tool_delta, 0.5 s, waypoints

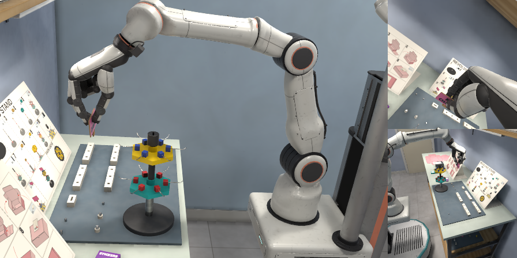R -230 424 1004, 0 100 -1, -100 0 -6, 0, tips 21 56 176, 34 75 178, 8 75 178, -15 61 79, -31 59 72. Base. Camera 721, 4 40 92, 100 -9 0

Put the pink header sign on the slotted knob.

R534390448501500501500t501515495i498492497m499492496r500501500l501499500 B500500500
